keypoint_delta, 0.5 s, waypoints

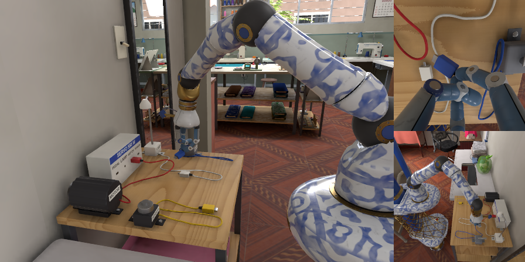R -53 379 887, -10 100 2, 73 6 68, 8, tips 0 22 116, 7 -1 143, -7 -1 143. Base. Camera 448, -1 33 94, 100 3 0

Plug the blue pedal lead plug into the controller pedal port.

R498505492442483530464498496t500500501i484497490m517498490 B500500500
